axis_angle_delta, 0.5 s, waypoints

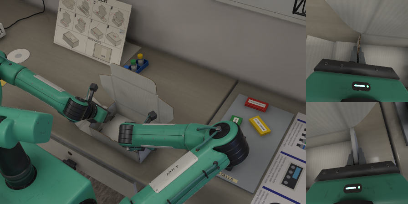R 535 -47 33, 61 1 -79, 2 -100 0, 10. L 546 186 36, 71 -5 -71, -6 -100 0, 2. Base. Camera -154 -633 1177, 53 45 -72, 60 -80 -5

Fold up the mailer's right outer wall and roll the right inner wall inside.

right position: -0.3 0.1 1.2; rotation: 0.04 -1.00 -0.02 2.3; gripper: 1.7
left position: 0.0 0.0 -0.7; rotation: -0.34 0.88 -0.34 0.6; gripper: 0.0
